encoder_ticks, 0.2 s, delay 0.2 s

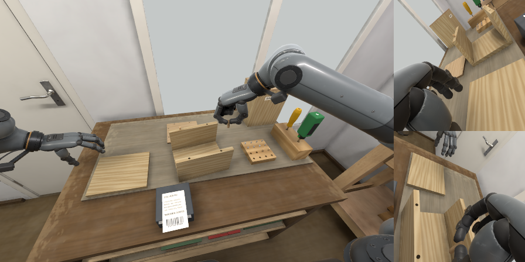R joints 43 80 -21 129 103 -71 -4, 484 -163 271, 0 -1 -100, 47 88 -1, 0, tips 17 35 107, 25 53 109, 6 45 63, -14 43 56. L joints 36 95 -44 97 147 -56 -75, 525 352 133, 10 -24 -97, -36 90 -26, 85, tips 17 4 123, 28 -97 125, 6 -98 125, -17 -97 122. Torso joints 637. Base. Head -8 43. Camera 133 -11 577, 73 -10 -68, -14 -99 0
2540,2963,1813,3513,3222,1242,1999,0,17,35,107,25,53,109,6,45,63,-14,43,56,2462,3130,1548,3150,3720,1406,1189,85,17,4,123,28,-97,125,6,-98,125,-17,-97,122,637,0,0,2048,1959,2536

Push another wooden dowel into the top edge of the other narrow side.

2651,2823,1685,3557,3108,1228,2113,0,19,42,104,23,45,104,6,45,63,-13,43,56,2462,3130,1548,3150,3720,1406,1189,85,17,3,123,28,-97,125,6,-98,125,-17,-97,121,637,0,0,2048,1959,2536
